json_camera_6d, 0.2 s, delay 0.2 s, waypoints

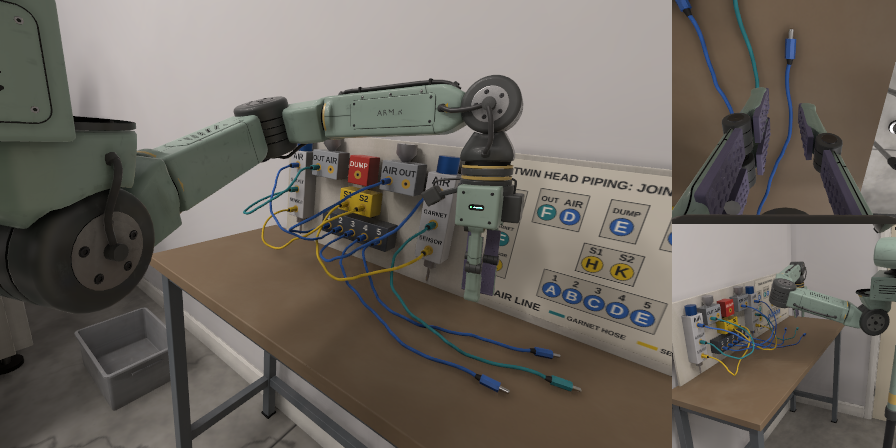R 204 88 469, 1 97 22, -58 19 -79, 24. Base. Camera 353, 8 -95 -29
{"arm": {"position": [0.204, 0.088, 0.469], "rotation": [0.814, 0.124, -0.567, -0.581, 0.187, -0.793], "gripper": 0.024}, "base": [0.000, 0.000, 0.000]}

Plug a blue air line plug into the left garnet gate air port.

{"arm": {"position": [0.220, 0.144, 0.459], "rotation": [0.775, 0.129, -0.619, -0.632, 0.180, -0.754], "gripper": 0.024}, "base": [0.000, 0.000, 0.000]}
